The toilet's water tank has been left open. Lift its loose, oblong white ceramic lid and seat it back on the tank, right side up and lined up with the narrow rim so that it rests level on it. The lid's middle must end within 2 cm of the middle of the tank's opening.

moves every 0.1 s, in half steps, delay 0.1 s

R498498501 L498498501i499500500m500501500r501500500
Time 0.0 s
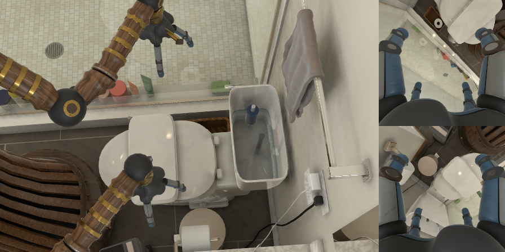C568 R446889351500600500494500600195t500390679i609500679m500609679r391500679e376823274 L453865477500600500506500400195t500610679i610500679m500390679r390500679e395799390

R498500501502498499500t500506500i494500500m500494500r506500500 L498500501499500498500t500494500i494500500m500506500r506500500
R497500499503492496500t500512500i489500500m500489500r511500500 L496502500498500496500t500488500i488500500m500512500r512500500
R497502499502484492500t500511500i489500500m500489500r511500500 L494506501498500492500t500489500i489500500m500511500r512500500
R497504499505474488500t500508500i489500500m500489500r511500500 L493512499496500489500t500492500i489500500m500511500r511500500
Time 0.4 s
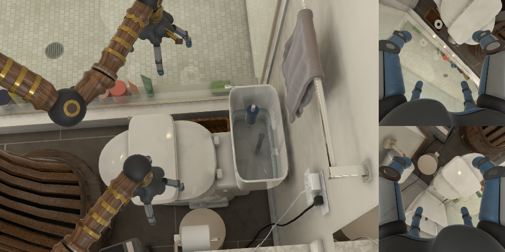C568 R446889351502600501489499599181t500400679i600500679m500600679r400500679e375823273 L453866477502600499506499400181t500600679i600500679m500400679r400500679e395800390

R499506498507462483500t500505500i489500500m500489500r511500500 L491518500493500483500t500494500i489500500m500511500r511500500
R499508498505452477500t500505500i489500500m500489500r511500500 L491522500492500477500t500495500i489500500m500511500r511500500
R498512496504444470500t500506500i489500500m500489500r511500500 L488528500490498474500t500494500i489500500m500511500r511500500
R500514496501438465500t500507500i489500500m500489500r511500500 L487532501488496470500t500493500i489500500m500511500r511500500
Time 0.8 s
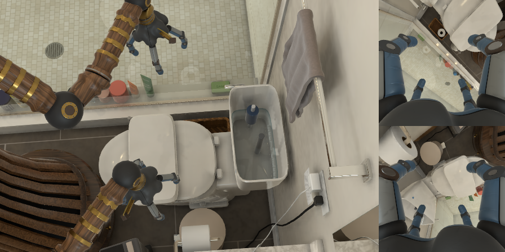C568 R447891351515599508458499591160t500408679i587500679m500587679r413500679e371822266 L452870477516599494506493400159t500592679i587500679m500413679r414500679e392802389

R500514496498434460500t500508500i489500500m500489500r511500500 L486534503488496466500t500492500i489500500m500511500r511500500
R500516496495432457500t500508500i489500500m500489500r511500500 L486536503487496464500t500491500i489500500m500511500r512500500
R500516496489434456500t500509500i489500500m500489500r511500500 L486536503487494464500t500491500i488500500m500512500r512500500
R500516496486438453500t500509500i488500500m500488500r512500500 L486538503488494466500t500491500i488500500m500512500r512500500
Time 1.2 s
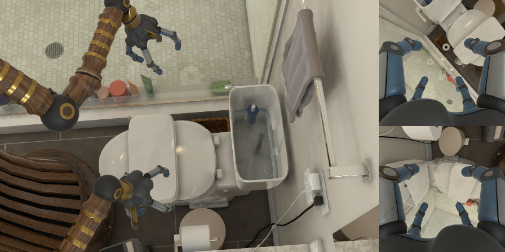C568 R448895351538591518422521559136t500418679i573500679m500573679r427500679e369815251 L450878477540590486506482402135t500581679i573500679m500427679r428500679e388806389

R500518496482442451500t500509500i488500500m500488500r512500500 L486538503486492467500t500491500i489500500m500511500r511500500
R500518496478446448500t500509500i495500500m500495500r505500500 L485538501486492467500t500491500i495500500m500505500r505500500e499508514
R500516496474450448500t500511500i495500500m500495500r505500500 L485540501488490466500t500489500i496500500m500504500r504500500
R502516495469454448500t500512500e486504496 L488540502486490467500t500493500i499500500m500501500r501500500
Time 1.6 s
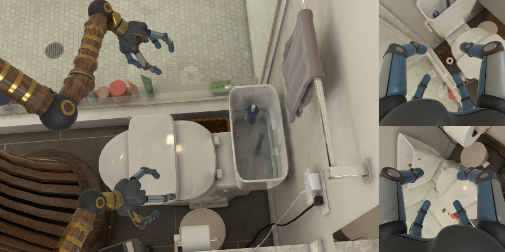C568 R449898350560575527420558516113t500430679i562500679m500562679r438500679e369808242 L449886477563575481506471405112t500569679i562500679m500438679r439500679e386808391

R503518494464458447500t500503499i491500498m500491498r509500498 L486540503486488467500t500493498i486500497m500514497r514500497
R502518495461464446500t500512497i480500495m500480495r521500495 L486540503486488467500t500498500i499500500m500501500r501500500
R502518495459470447500t500504499i496500499m500496499r504500499 L488538502487486468500t500495499i494500499m500506499r505500499
R502518495457474446500t500501501i508500502m500508502r492500502 L487538501487486468500t500498501i505500501m500495501r494500501
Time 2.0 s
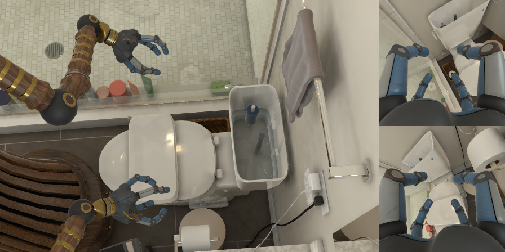C568 R450902348578556529450583474086t500443678i548500676m500548676r452500676e367810242 L447894477581555481506460409098t500562679i556500678m500444678r445500678e385811396

R502518495453480448500 L487540501487486468500
R503518494451486452500i507500501m500507501r493500501e502530545 L488540500486486471500
R503516494454490457500e501530547 L489536501487484473500
R502514495458494461500e501528547 L489532501489486476500i501500500m500499500
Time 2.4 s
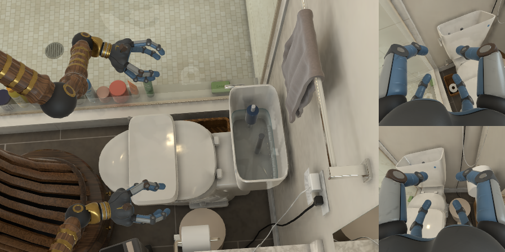C568 R452905347591534526488578439099t500441679i559500679m500559679r441500679e367815249 L445902478593533486505449414099t500560679i559500679m500441679r441500679e383816404

R500510496465498469500 L491526500492488482500
R500508496471502477500 L493520499494492485500
R500506496480502484500 L495512498494494489500
R501504497488502491500 L496508500497496495500
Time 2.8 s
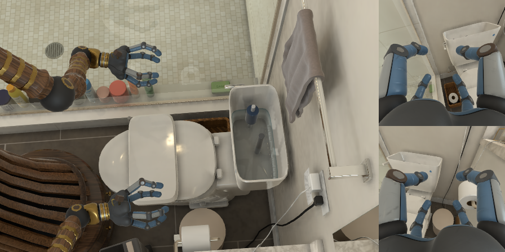C568 R452907345596520521505561421100t500441679i560500679m500560679r441500679e367820258 L444907478598519492504444417100t500560679i559500679m500441679r441500679e380819410

R499500498493502495500 L497502499499498498500
L497500499
hold
hold
hold
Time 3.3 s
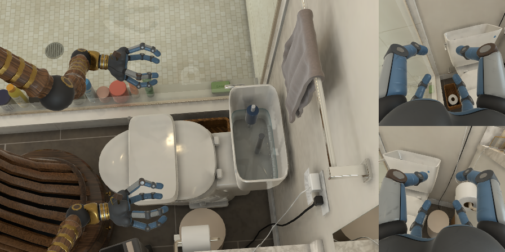C568 R452907345597517519506557418100t500441679i560500679m500560679r440500679e367822260 L444908478598517494505443418100t500560679i559500679m500441679r441500679e379820411

hold
hold
R498498501
hold
L498498501
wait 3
R497504499e498508501 L497504499e502504504
R497514499e498518501 L497514499e502514504
R498524501e501528502 L498524501e501526502
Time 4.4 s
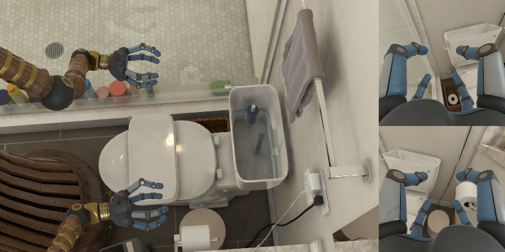C568 R452908345597517519506557418100t500441679i560500679m500560679r440500679e366822260 L444909478598517494505443418100t500560679i559500679m500441679r441500679e380820412

R498534501e501536502 L498534501e500536500
R498542501e500542504 L498542501e497542504
R498550501e500544509 L498550501e495546507
R498548501e502544508 L498548501e497544506
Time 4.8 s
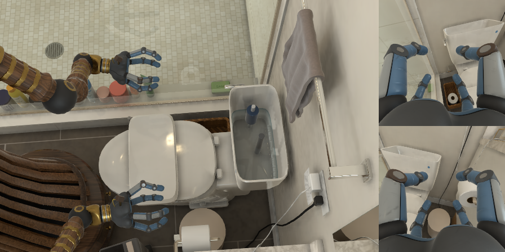C568 R452917345597517519506557418100t500441679i560500679m500560679r440500679e366830261 L444917478598517494505443418100t500560679i559500679m500441679r441500679e379828412

R497542499e501542502 L498540501e501542502
R499538498e500540500 L499536498e502540499
R499538498e501540502 L499538498e500540500
R498536501e501540502 L500538500e500540500
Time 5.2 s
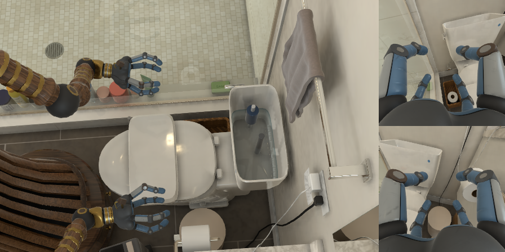C568 R452927345597517519506557418100t500441679i560500679m500560679r440500679e366839262 L444927478598517494505443418100t500560679i559500679m500441679r441500679e379837413

R498538501e501540502 L498538501e501540502
R500538500e500540500 L498538501e501540502
R498538501e501540502 L498538501e501540502
R497536499e500540500 L499538498e500540500
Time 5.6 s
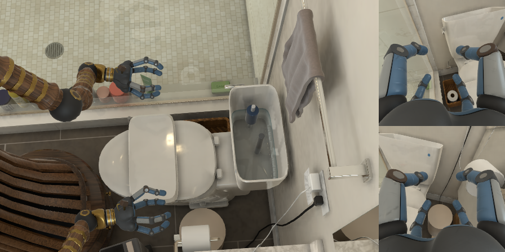C568 R452936345597517519506557418100t500441679i560500679m500560679r440500679e366848262 L444936478598517494505443418100t500560679i559500679m500441679r441500679e379846413

R497536499e502538499 L499536498e502538499
R500538500e503540501 L498536501e500540500
R498538501e501542502 L498538501e500540500
R498538501e500542500 L498538501e501540502
